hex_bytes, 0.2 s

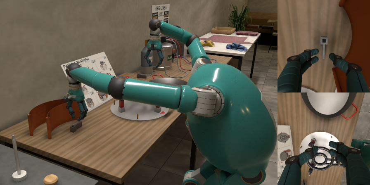R 98 414 1629, 1 100 0, 94 -1 -34, 27, tips 0 -23 145, 12 21 146, -12 21 146. L -296 583 1233, -1 100 1, -87 -1 48, 27, tips 0 23 146, 12 -21 147, -12 -21 147. Base. Camera 650, 0 34 94, 100 -1 0

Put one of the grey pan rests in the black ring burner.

800800800800800800C9E8008008008008008008008008008088058EF7F37E37D4DDF8007D37F380081F7F980081F7F9800800800
